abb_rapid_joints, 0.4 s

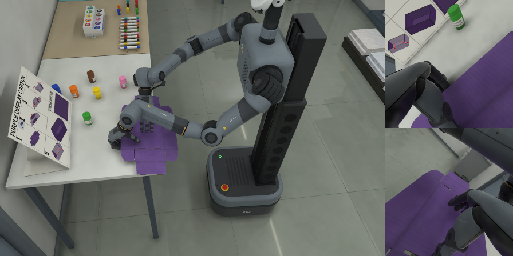R joints 50 27 -50 89 75 -65 -38, 566 61 834, 8 3 -100, -3 100 3, 96, tips 17 -13 122, 29 106 123, 6 107 124, -18 107 121. L joints 39 13 -16 71 16 -80 20, 687 175 810, -20 0 -98, -98 4 20, 57, tips 15 28 114, 23 -44 117, 6 -46 116, -13 -44 112. Torso joints 616. Base. Camera 453 1104 1989, -6 -65 -76, -100 7 2
T_ROB_R: MoveAbsJ [49.8,26.9,-50.1,89.3,74.6,-64.7,-38.0], vmax, fine, tool0;
T_ROB_R: g_MoveTo 96.0;
T_ROB_R: Set_thumb [16.9,-12.9,121.9];
T_ROB_R: Set_index [29.1,106.3,123.4];
T_ROB_R: Set_middle [5.6,106.9,124.1];
T_ROB_R: Set_ring [-18.0,106.8,121.1];
T_ROB_L: MoveAbsJ [38.9,13.2,-15.9,71.5,16.3,-79.9,19.8], vmax, fine, tool0;
T_ROB_L: g_MoveTo 56.8;
T_ROB_L: Set_thumb [15.1,28.3,114.4];
T_ROB_L: Set_index [23.4,-44.3,116.9];
T_ROB_L: Set_middle [5.6,-45.7,116.0];
T_ROB_L: Set_ring [-12.5,-44.5,112.1];
Set_torso [615.9];
Set_base [0.0,0.0,0.0];

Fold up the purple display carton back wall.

T_ROB_R: MoveAbsJ [48.3,25.4,-51.5,85.9,73.7,-62.1,-40.7], vmax, fine, tool0;
T_ROB_R: Set_thumb [16.8,-12.7,121.9];
T_ROB_R: Set_index [29.1,105.9,123.5];
T_ROB_L: MoveAbsJ [39.3,13.2,-15.9,70.6,16.5,-79.6,19.6], vmax, fine, tool0;
T_ROB_L: g_MoveTo 56.1;
T_ROB_L: Set_thumb [14.7,28.9,114.5];
T_ROB_L: Set_index [23.4,-44.2,116.9];
T_ROB_L: Set_middle [5.6,-45.5,116.2];
T_ROB_L: Set_ring [-12.5,-44.3,112.0];
